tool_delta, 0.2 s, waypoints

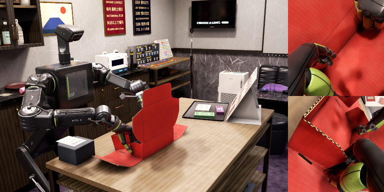R -66 564 1238, 31 93 -22, 64 -3 77, 0, tips 17 37 124, 21 51 125, 5 51 124, -12 50 121, -27 50 109. L 8 525 1382, 1 100 1, -57 0 82, 88, tips 15 7 124, 21 -102 125, 4 -90 126, -12 -103 121, -28 -101 104. Base. Camera 592, -1 25 97, 100 3 0

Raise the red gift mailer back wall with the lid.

R502498503500501501500t504512496i499494498m499499500r500498499l499499500 L484513473501500489508t499501500i500500500m500489499r500500500l500500500 B500500500
